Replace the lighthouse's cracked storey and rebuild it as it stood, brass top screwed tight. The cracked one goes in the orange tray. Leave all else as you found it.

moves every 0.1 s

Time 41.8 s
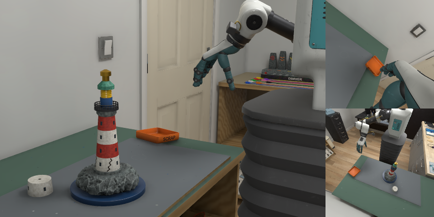C512 R539546548500600500416500555096t515488623i521606624m504606625r487607622l472604602e634522549

R499499499
hold
Ri501500500r500489501l500498501
Ri502500500m501500500r500458494l502476507
Rm502500500r502436467l506446496
Rm502500500r503448447l507438468
Ri501500500r502475456l504461454
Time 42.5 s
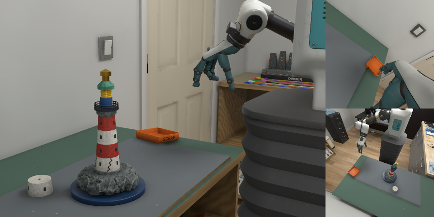C512 R539546548500600500416500555096t515488623i523606624m506606625r489543592l477551599e634522549

Rl502488462
hold
Rt500501500i500499500m500499500r500501495l501500494
R496497498499501502500t500512501i500485501m500488500
R491494497496503505500i500485501l500500499
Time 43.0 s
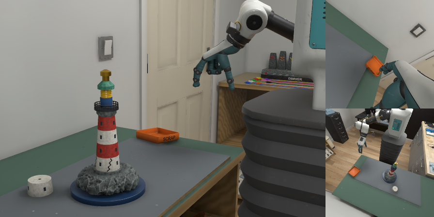C512 R539546548499600499416499555096t515491624i524601625m506603625r490540567l479539560e634522549

R482489495492505510500t500515501i500487500m500488500
R473484494487507515500t500513500i500489500m500488500
R466477493482510520500t500514500i500488500m500488500
R461469493477511524500t500513500i500488500m500488500
R460464494475512526500t500512500i500488500m500488500
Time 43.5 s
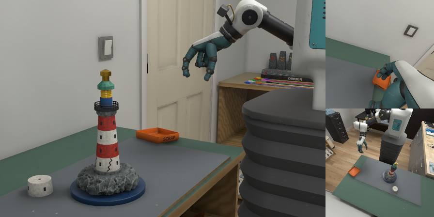C512 R524536545469592475427493567053t515513624i524579625m506583625r490540567l479539560e629526549

R462460496473512526500t500510500i500495500m500488500
R466455498471511526500t500502500i500495500m500495500
R467450501469510527500t500502500m500496500
R472448504469509526500t500502499m500498499r500500499
R476449507469508525500t501514498i499493499m500492498r500500497l500500498
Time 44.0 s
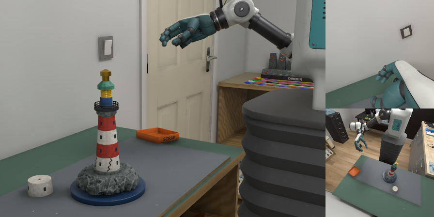C512 R505511544428545448443503582036t515521624i524571625m506572625r490540566l479539560e621531548

R481448510468507525500t500505499i500497499m500497499r500500499l500500499
R485448512467506524500t501512498i500494499m500494499r500500498l500500498
R489448515467505524500t499494501i501504500m500504501r500500501l501500501
R493448518467503524500i500504501
R497452521468502523500i500505501
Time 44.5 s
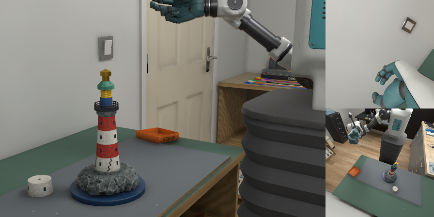C512 R497482552417478448444528578028t515526624i524569625m506570625r490540565l479539559e612534546

R500456522469501522500l500500501
R503458525469500523500
R507458528468499525500
R510459533469499527500
R513461537470500528500
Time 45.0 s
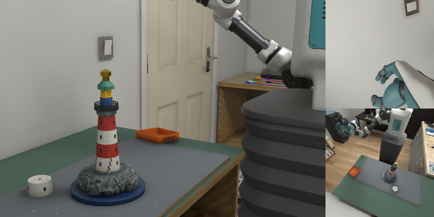C512 R501458568440424477428539557033t514523624i523571625m506572625r490540566l479539560e602536545

R516464541474504530500
R519467545478509531500
R522473546480511532500
R525479545479511532500
R525489541478507532500
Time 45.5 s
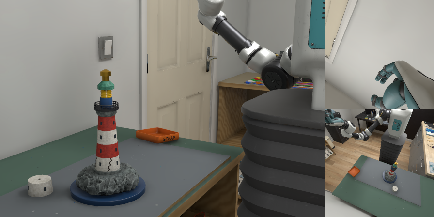C512 R514442594492402518418517555034t515523624i523571625m506572625r490540566l479539560e586536542

R522498536477501531500
R519505531477496532500
R516510528477493533500
R512516526477492534500
R509520524477492535500
